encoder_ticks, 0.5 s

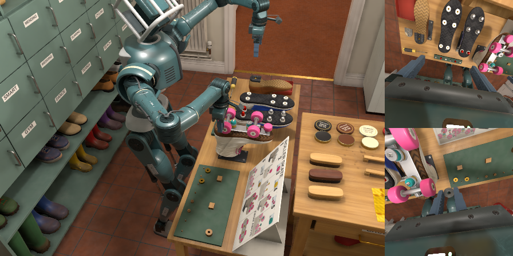R joints 96 50 -94 121 -87 89 72, 379 -179 270, 0 0 -100, -1 -100 0, 24. L joints 123 43 -105 91 114 -98 47, 473 222 435, 0 0 -100, 0 -100 0, 110. Torso joints 461. Base. Camera 624 -1265 1257, -24 71 -66, 96 27 -7
3136,2621,978,3428,1062,3055,2862,24,3446,2533,857,3078,3343,933,2577,110,461,0,0,2048

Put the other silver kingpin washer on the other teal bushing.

3136,2395,977,3278,1073,3040,2937,0,3447,2532,857,3076,3345,932,2577,110,460,0,0,2048
